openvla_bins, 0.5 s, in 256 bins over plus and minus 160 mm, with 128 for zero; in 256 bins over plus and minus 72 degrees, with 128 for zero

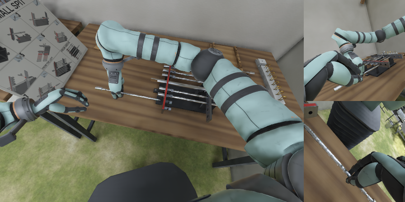R -123 -35 492, -3 30 96, -15 94 -30, 4, tips 12 31 105, 17 48 105, 3 47 106. L -212 16 380, 73 32 61, -43 90 4, 3, tips 13 -32 105, 18 -47 105, 3 -47 105. Base. Camera 486, 5 -53 -85

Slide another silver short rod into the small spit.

132 129 127 128 128 128 0 128 128 128 128 128 128 128 128 128 128 128 128 128 128 128 11 128 128 128 128 128 128 128 128 128 128 128 128
